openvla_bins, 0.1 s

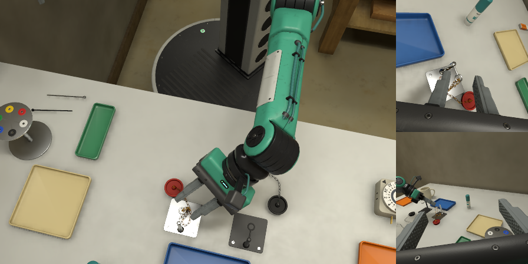R -353 -236 734, 36 87 -33, -93 32 -18, 110. L -17 141 771, -67 55 50, -65 -76 -5, 35. Camera 1652, -2 -42 -91

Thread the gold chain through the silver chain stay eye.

128 128 128 128 128 128 255 132 122 119 127 128 128 156
